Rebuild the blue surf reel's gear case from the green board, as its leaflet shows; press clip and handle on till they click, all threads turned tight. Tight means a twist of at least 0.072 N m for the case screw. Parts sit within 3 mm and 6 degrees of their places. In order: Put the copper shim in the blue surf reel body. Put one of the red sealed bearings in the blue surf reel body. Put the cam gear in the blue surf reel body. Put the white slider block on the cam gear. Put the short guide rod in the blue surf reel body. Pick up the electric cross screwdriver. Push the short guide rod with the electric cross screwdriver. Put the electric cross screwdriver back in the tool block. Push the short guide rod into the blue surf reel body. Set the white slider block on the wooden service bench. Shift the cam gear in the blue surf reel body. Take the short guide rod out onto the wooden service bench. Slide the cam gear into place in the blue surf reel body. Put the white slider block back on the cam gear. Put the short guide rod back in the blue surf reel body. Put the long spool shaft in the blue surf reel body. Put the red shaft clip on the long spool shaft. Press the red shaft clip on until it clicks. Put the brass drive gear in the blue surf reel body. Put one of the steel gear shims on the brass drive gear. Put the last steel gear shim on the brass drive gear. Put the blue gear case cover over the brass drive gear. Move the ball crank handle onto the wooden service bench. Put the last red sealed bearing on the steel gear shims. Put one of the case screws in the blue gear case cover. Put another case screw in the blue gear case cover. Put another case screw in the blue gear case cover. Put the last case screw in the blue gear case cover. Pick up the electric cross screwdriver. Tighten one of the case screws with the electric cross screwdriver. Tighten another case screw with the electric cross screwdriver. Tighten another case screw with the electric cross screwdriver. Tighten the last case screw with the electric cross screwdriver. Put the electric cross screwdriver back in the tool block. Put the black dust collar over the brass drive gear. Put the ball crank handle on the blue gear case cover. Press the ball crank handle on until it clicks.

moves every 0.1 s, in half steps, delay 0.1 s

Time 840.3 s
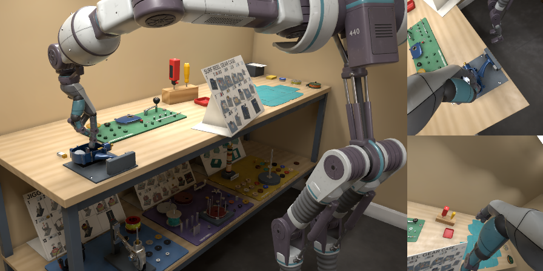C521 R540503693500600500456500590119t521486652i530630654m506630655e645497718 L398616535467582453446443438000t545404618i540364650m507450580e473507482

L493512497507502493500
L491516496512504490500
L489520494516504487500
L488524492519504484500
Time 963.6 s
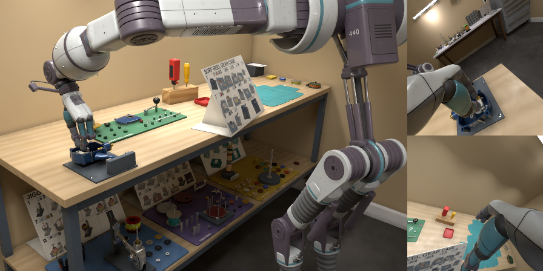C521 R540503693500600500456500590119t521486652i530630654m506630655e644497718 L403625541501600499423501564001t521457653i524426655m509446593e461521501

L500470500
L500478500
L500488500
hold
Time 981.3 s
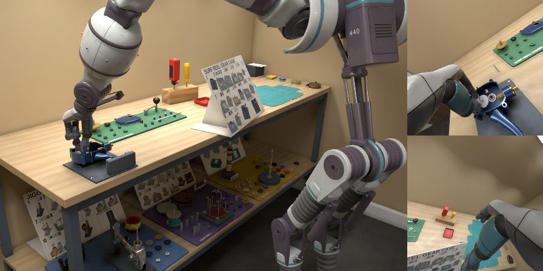C521 R540503693500600500456500590119t521486652i530630654m506630655e644497718 L403628540499600500580501440001t521457653i524427655m509445581e478483484

Li500498500
Lm500501505
L500498500
L500496500e505502493
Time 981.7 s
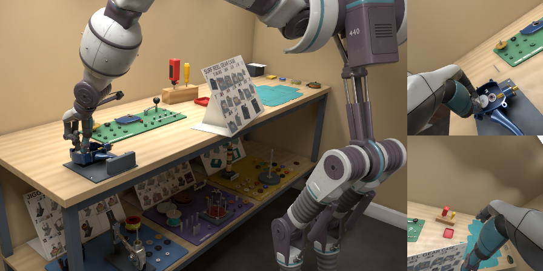C521 R540503693500600500456500590119t521486652i530630654m506630655e644497718 L403628540499600500580501440003t521459653i524425655m509446592e478483484

L500492500
L500486500
L500480500
L500476502
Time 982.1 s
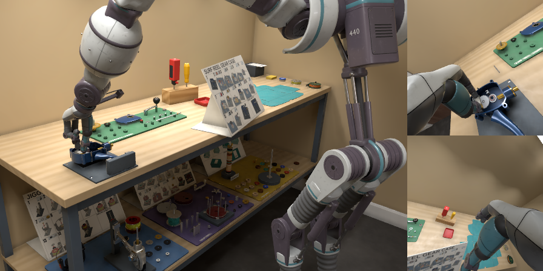C521 R540503693500600500456500590119t521486652i530630654m506630655e644497718 L403627540499600500580501440003t521459653i524425655m509446593e479482484

L500476500
L500482498
L500490500
hold
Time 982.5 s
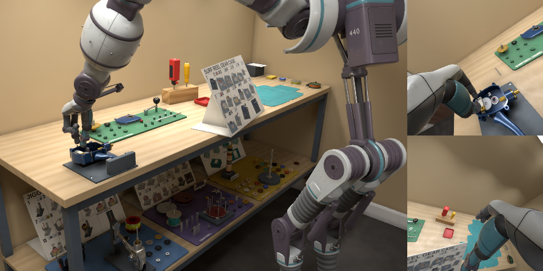C521 R540503693500600500456500590119t521486652i530630654m506630655e644497718 L403622540499600500580501440003t521459653i524425655m509446593e480478484

hold
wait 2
Lt500505501i499492502
Lt500522503i498474503
Lt500538502i497458500
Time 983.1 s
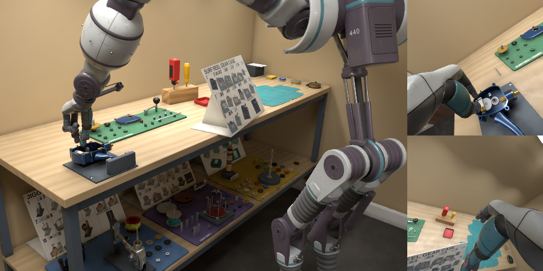C521 R540503693500600500456500590119t521486652i530630654m506630655e644497718 L403622540499600500580501440004t521460654i524424655m509446593e481478484

Lt501543499i499456496
Lt501535496i500470495
Lt500521496
hold
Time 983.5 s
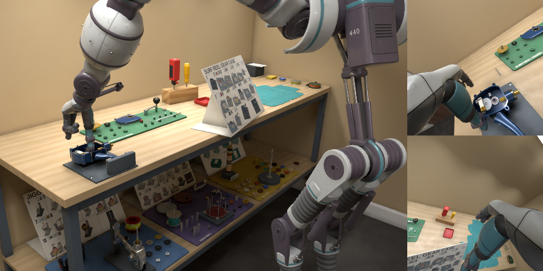C521 R540503693500600500456500590119t521486652i530630654m506630655e644497718 L403622540499600500580501440073t522504655i522375654m509446593e481478484

hold
L498498500502504498500t500497501i500501500
L498498502502512498500t500493501i500504501
L497498507502518500500t500490501i499507501
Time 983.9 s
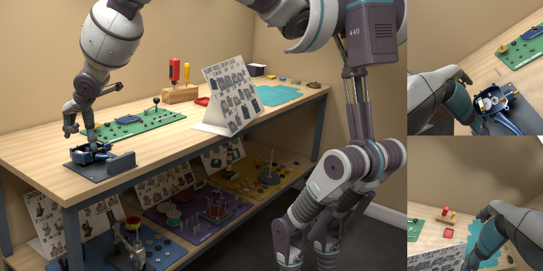C521 R540503693500600500456500590119t521486652i530630654m506630655e644497718 L403621540500600501580500439084t521513652i522371653m509446593e481479482

L496500511502520498500t500489500i500509501
L497500517504524497500t500489500i500511501
L496502521504524497500t500489500i500511500
L494502523504526497500t500489500i500511500
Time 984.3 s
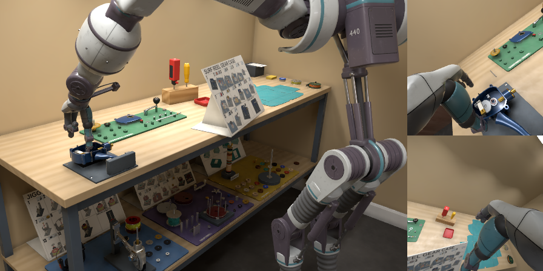C521 R540503693499600500456500590119t521486652i530630654m506630655e645497718 L402621543501600502569500428065t521500653i522382654m509446593e485489474

L493504526502526498500t500490498i500511500
L493504528501526496500t501490491i500510494
L493504530501528496500t502489484i501511488
L491504528503526495500t502490482i502510483
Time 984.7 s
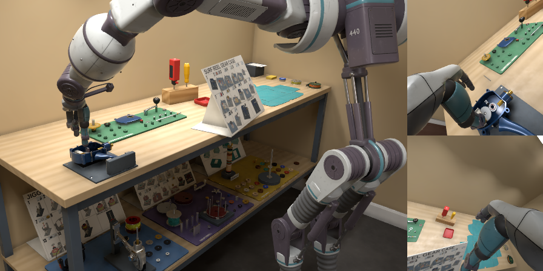C521 R540503693500600500456500590119t521486652i530630654m506630655e644497718 L401622549504600503554500416044t522486651i522397654m509446593e484500471

L492506530504526497500i503509486
L492508532501528496500t501494494i502509492
L492508532501528496500t500492499i501509498
L492506534501528496500t500490500i501510500
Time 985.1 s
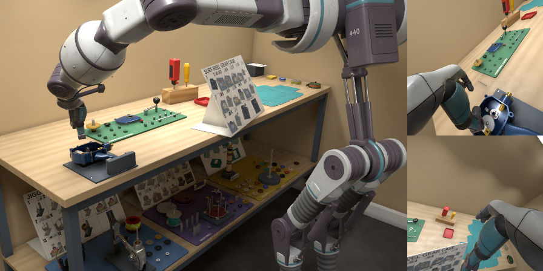C521 R540503693500600500456500590119t521486652i530630654m506630655e644497718 L399623555507600503535501406027t524475633i525410636m509446593e479508475

L492508534501528496500i501510500
L492508534499528496500i501506500e467530539
L490510534499528496500t500495500i500504500
L491510536499530496500t500504499i500501499
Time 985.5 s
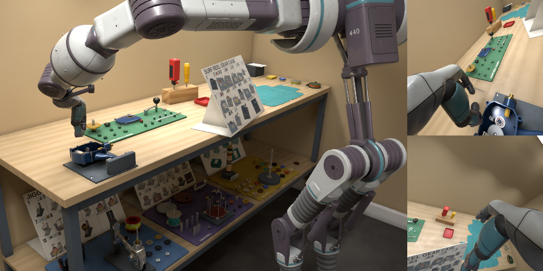C521 R540503693500600500456500590119t521486652i530630654m506630655e644497718 L398625562511599502514501401012t524466634i526421635m509446593e473514482

L493512536499530496500t501502499i501504499m500500498
L492512534499528496500t500501500i500501500m499500500
L492512532499528496500t500497500
L492512532499528496500t500496500m500500501
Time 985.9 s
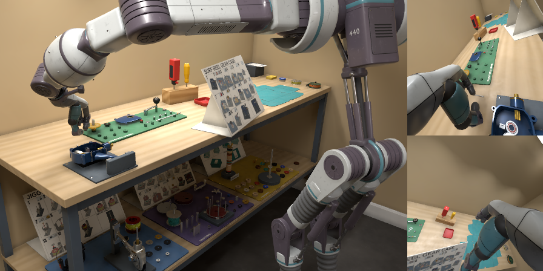C521 R540503693500600500456500590119t521486652i530630654m506630655e644497718 L396627570513599500492501400011t524467633i527424635m509446592e465518493

L492514534499528496500t500495500
L494514534499528496500t500499499i500501499
L494516532497528496500t500499500i500499500
L493516528497526496500t500501500i500500499
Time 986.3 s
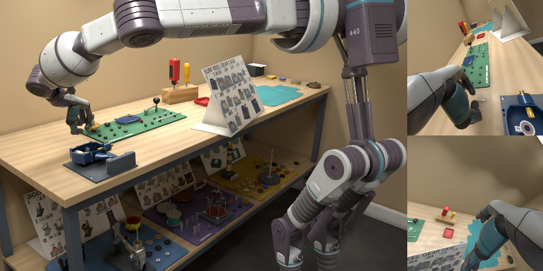C521 R540503693500600500456500590119t521486652i530630654m506630655e644497718 L395630577516599497471501404007t524462633i526424635m509446592e458523507

L495516527497526496500t500498500i500502500m500500499
L494518523497524496500t500496499i501504499m500500496
L496520521497524496500t501495498i501505498
L497522517498522498500t500499501i500498501m500500502
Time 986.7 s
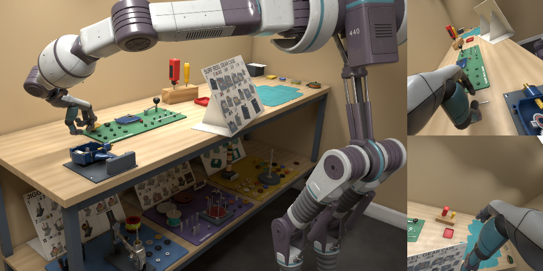C521 R540503693500600500456500590119t521486652i530630654m506630655e644497718 L393633582517598492453501412005t524461633i527425635m509446591e454528520

L497522515498520498500
L499516506498514498500
L500510502498508500500
L500504500498504500500
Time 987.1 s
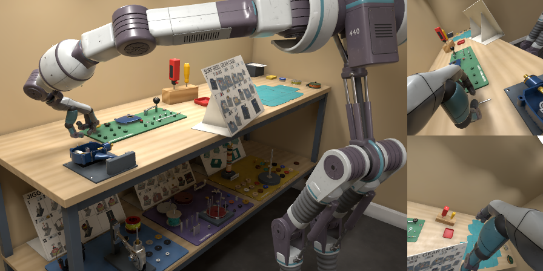C521 R540503693500600500456500590119t521486652i530630654m506630655e644497718 L393638585518598489441501419004t525460633i527424635m509446593e451533531

hold
L500500500
hold
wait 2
L496516503500504502500
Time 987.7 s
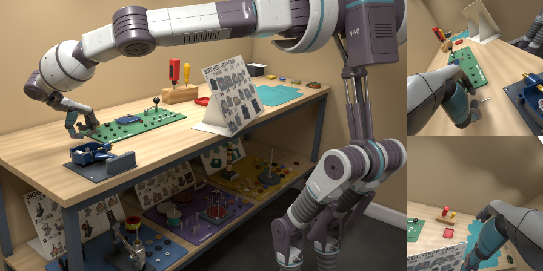C521 R540503693500600500456500590119t521486652i530630654m506630655e644497718 L393638585517598488439501420005t525460634i527423636m509446593e451533532

L493532505500508502500
L495534507498508500500
L496526503e497514529
L500518500e499504515
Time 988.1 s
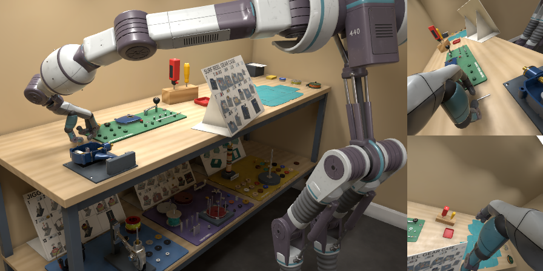C521 R540503693500600500456500590119t521486652i530630654m506630655e645497718 L392643586516598487436500423005t525460634i527423636m509446593e451537538

L502510500
L502504498
hold
hold
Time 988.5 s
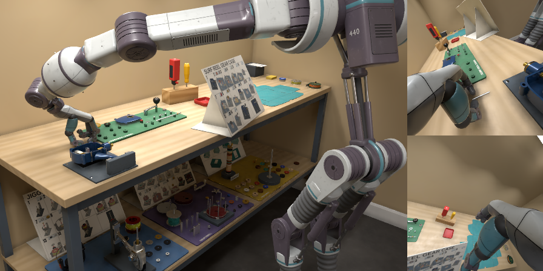C521 R540503693500600500456500590119t521486652i530630654m506630655e644497718 L392646586516598486436500423005t525460634i527423636m509446593e451538540

hold
hold
hold
L500502500
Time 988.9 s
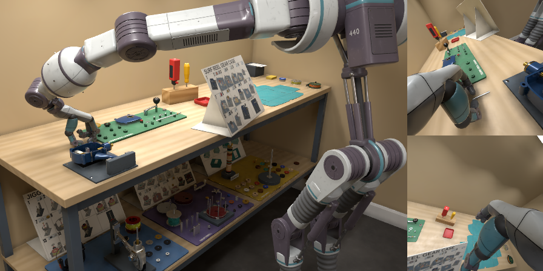C521 R540503693500600500456500590119t521486652i530630654m506630655e644497718 L392646586516598486436500423005t525460634i527423636m509446593e451538540

hold
L500502500
Lt500498500i500502500
Lt499495500i500505500
Li500505500
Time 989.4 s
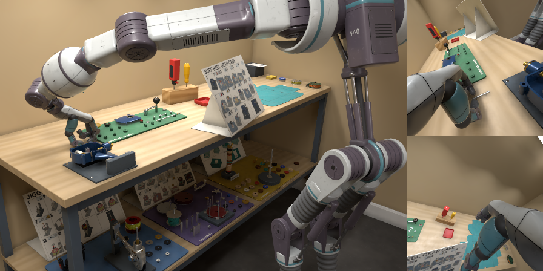C521 R540503693500600500456500590119t521486652i530630654m506630655e644497718 L392646585516598486436500423004t525460634i527424636m509446593e451538540

L500502500t500496500i501505500
Lt501497500i501505500
Lt501497500i501505500
Lt500497500i500505500
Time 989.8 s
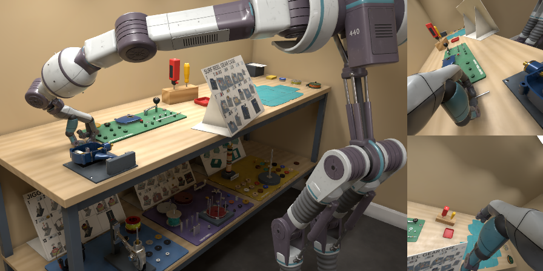C521 R540503693500600500456500590119t521486652i530630654m506630655e644497718 L392646585516598486436500423000t524454633i527430636m509446593e451538540

Lt500496500
Lt500496500
Lt500499499i501502499m500500499
Lt500497498i501505497m500500497
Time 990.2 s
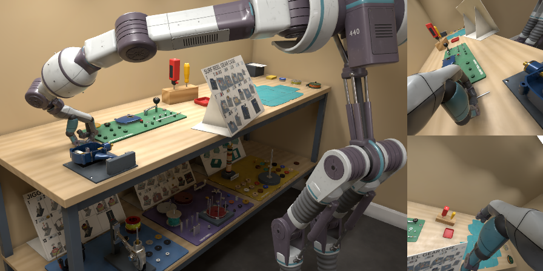C521 R540503693500600500456500590119t521486652i530630654m506630655e644497718 L392646585516598486436500423000t524452634i527433636m509446593e451538540

Lt501495496i502507495m500501496
L500502500m500500496
Lt501493497i501508496m500500496
Lt500494498i500506497m500500496
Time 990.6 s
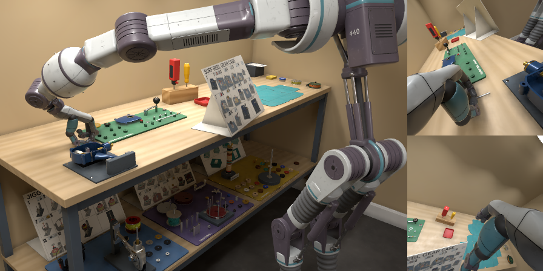C521 R540503693500600500456500590119t521486652i530630654m506630655e644497718 L392646585516598486436500423000t525452633i528434636m509446589e451538540

Lt500497498i500504498m500500496
Lt501496498i501505497m500500496
Li501504498m500500496
Lt501497499m500500496
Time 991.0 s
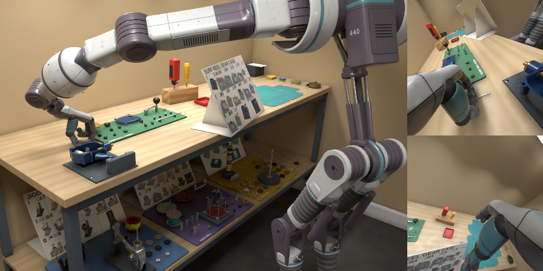C521 R540503693500600500456500590119t521486652i530630654m506630655e644497718 L392646585516598486436500423000t524452633i528434636m509446584e451538540

Lt501496498m500499497
L500498500502498500500
L500494500m500499498
L500488498
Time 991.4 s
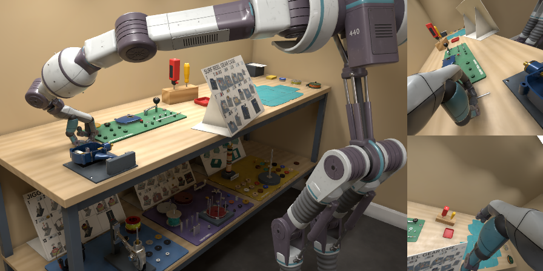C521 R540503693500600500456500590119t521486652i530630654m506630655e644497718 L392646586516598487436500423000t524452633i528434636m509445580e451538540

L500482500t500497499
L500480500m500500501
L500484500m500500502
L500490500
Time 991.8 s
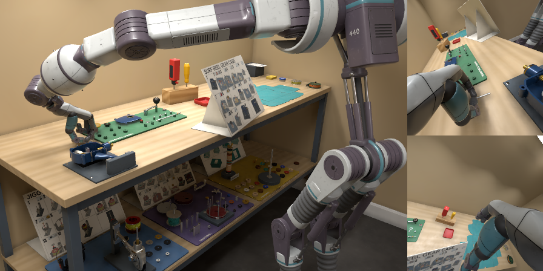C521 R540503693500600500456500590119t521486652i530630654m506630655e644497718 L392642585516598487437500423000t524453633i528434636m509445579e451536537

hold
hold
hold
L493488495500506500500
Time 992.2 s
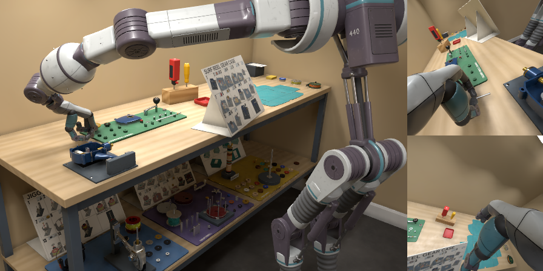C521 R540503693500600500456500590119t521486652i530630654m506630655e644497718 L392642586516598487437500423000t524453633i528434636m509445581e451535537

L488476492500512502500
L486470489500518502500t501496498m500500501
L486470482501522504500
L490470480501524504500
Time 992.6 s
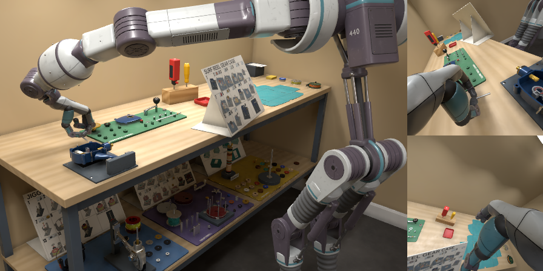C521 R540503693500600500456500590119t521486652i530630654m506630655e644497718 L389637583513598486429500430000t524452633i528434636m509445581e450535538

L494472477498526502500
L495476474498526502500
L497478474501526504500m500500499
L499480472501528504500m500500498
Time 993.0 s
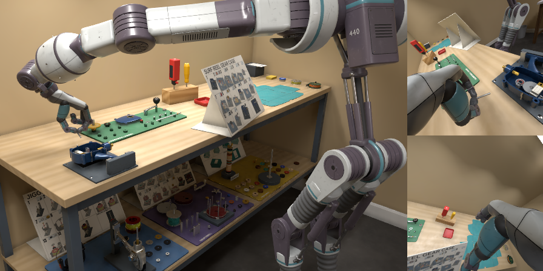C521 R540503693500600500456500590119t521486652i530630654m506630655e644497718 L388631578508599485417498445000t524452633i528434636m509445582e450532537

L501480473500528502500m500500499
L503484473500528502500
L505486473503528504500
L507486472503530504500
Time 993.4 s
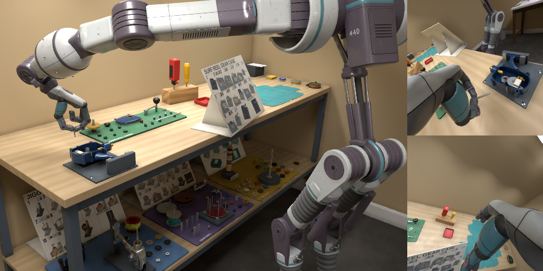C521 R540503693500600500456500590119t521486652i530630654m506630655e644497718 L388627572502599486407496463000t524452633i528434636m509445580e451529533

L508486468502530502500
L508488470502530502500
L510490469502530502500
L511492473502528502500
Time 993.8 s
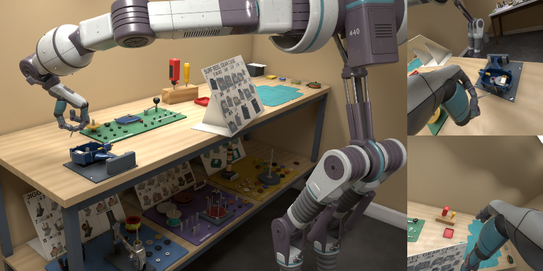C521 R540503693500600500456500590119t521486652i530630654m506630655e644497718 L389624566497599489401495485000t524452633i528434636m509445580e452526526

L511494471502528502500
L513494471502530502500
L515494471502530502500
L515496473502528502500
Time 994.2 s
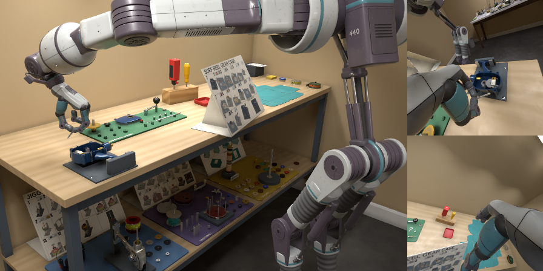C521 R540503693500600500456500590119t521486652i530630654m506630655e644497718 L392623560493599492401493508000t524452633i528434636m509445580e454524518

L514496475502528502500t501495497i501505497m500500499
L516498477504528501500t501494497
L518500476504528501500i501506497
L518502478504526499500t501493496i501507496m500499499
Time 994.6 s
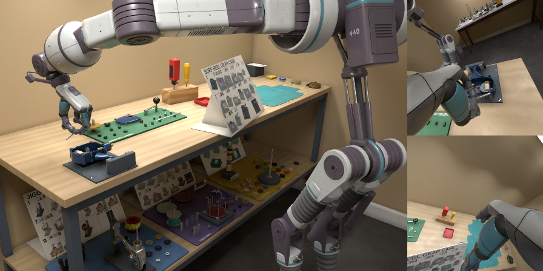C521 R540503693500600500456500590119t521486652i530630654m506630655e644497718 L395622554490599497404491528000t524452633i528434636m509445580e457523510

L519502482502526500500
L521504484502526500500
L522506488504524499500t501493497i501506497
L523508492504522499500i501507496
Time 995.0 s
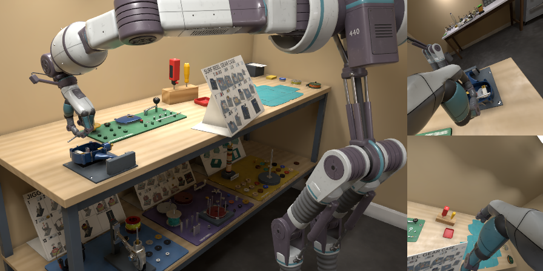C521 R540503693500600500456500590119t521486652i530630654m506630655e644497718 L399623551490599502412490546000t524452633i528434636m509444579e460521503

L522508496502520500500
L516506499502514500500i501506497
L510504500502508500500i501507496
L504504501t501494497i501506497
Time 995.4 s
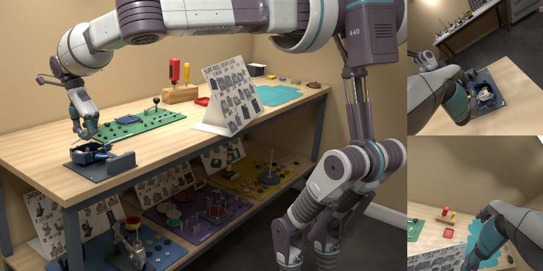C521 R540503693500600500456500590119t521486652i530630654m506630655e644497718 L403624550491599505419489557000t524452633i528434636m509444579e462520499

Lt501496498i501504498
Lt501497498i501503498m500501501
hold
Lm500501502
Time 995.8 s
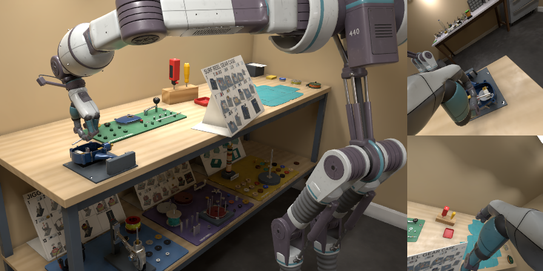C521 R540503693500600500456500590119t521486652i530630654m506630655e644497718 L404625550491599505419489558000t524452633i528434636m509444579e462520499

hold
hold
L504510499498502502500
L506518501
L504520501498502502500
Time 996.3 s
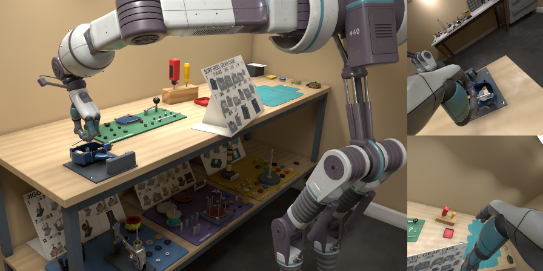C521 R540503693500600500456500590119t521486652i530630654m506630655e644497718 L404626550490599505420489558000t525453633i528434636m509445581e462520499

L502518502
L500514500
L500508498
L500504498
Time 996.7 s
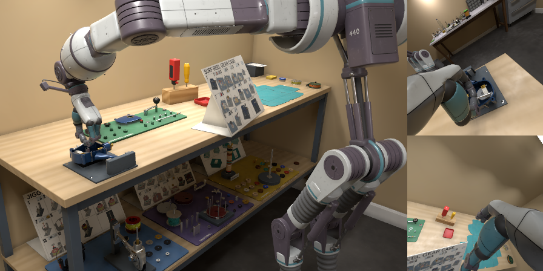C521 R540503693500600500456500590119t521486652i530630654m506630655e644497718 L404630550489599504420489559000t525453633i528434636m509445581e461521500

L500502500
L500502500
hold
hold
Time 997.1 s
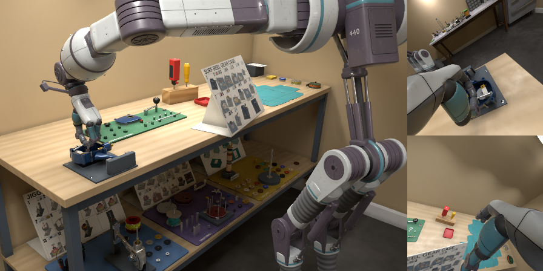C521 R540503693500600500456500590119t521486652i530630654m506630655e644497718 L404630550489599504420489559000t525453633i528434636m509445581e461521500

hold
L502502500
L502504500
L500506500
L500506500
hold
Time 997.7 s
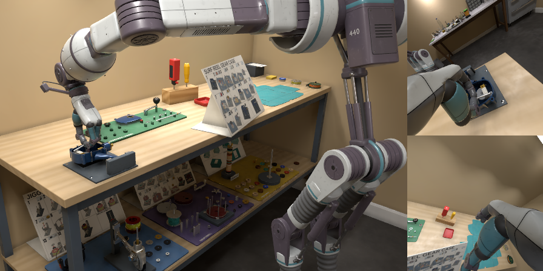C521 R540503693500600500456500590119t521486652i530630654m506630655e644497718 L405631550489599504420489559000t525453633i528434636m509445581e461521501

hold
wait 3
L500502498
L502502498
L502502498
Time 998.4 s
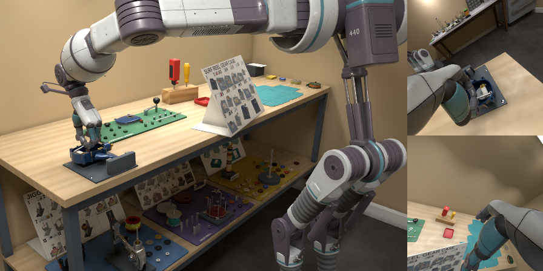C521 R540503693500600500456500590119t521486652i530630654m506630655e644497718 L405632550489599504420489559000t525453633i528434636m509445581e461521501

L500502500
hold
hold
hold
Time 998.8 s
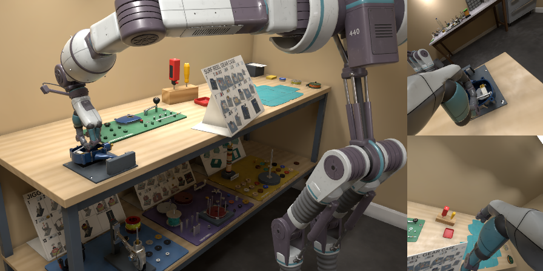C521 R540503693500600500456500590119t521486652i530630654m506630655e644497718 L405632550489599504420489559000t525453633i528434636m509445581e461521501

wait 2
L500502500
L500504500498500500500
L500504500498500502500
L500504500498500502500
L500502500498500502500
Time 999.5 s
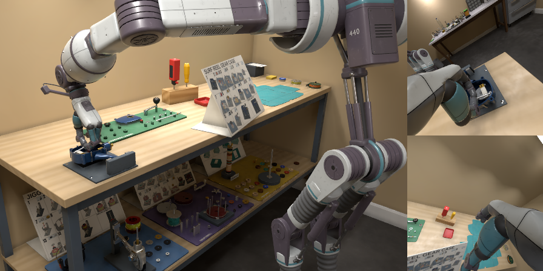C521 R540503693500600500456500590119t521486652i530630654m506630655e644497718 L405633550489599504420489559000t525453633i528434636m509445581e461521501

hold
hold
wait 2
L500502500498498500500
L500504502496498503500
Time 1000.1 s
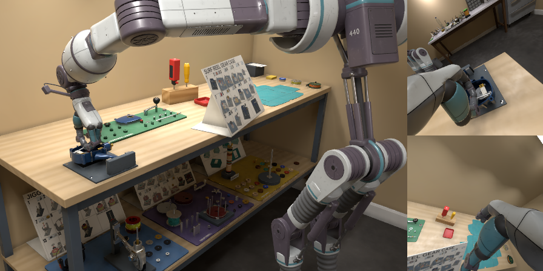C521 R540503693500600500456500590119t521486652i530630654m506630655e644497718 L405633550488599503420488559000t525453633i528434636m509445581e461521501

hold
hold
Lt501496498
hold
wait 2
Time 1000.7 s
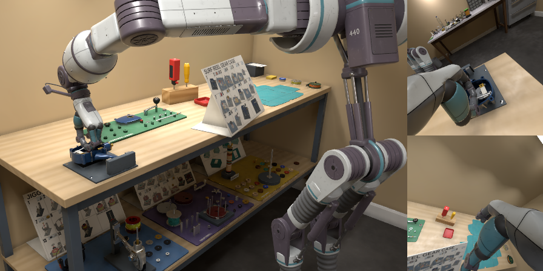C521 R540503693500600500456500590119t521486652i530630654m506630655e644497718 L405633550486599501420488558000t525452633i528434636m509445581e461521502

hold
L498500500
L498500498502500498500
hold
Lt501497499
L500500500t500499500i500501500
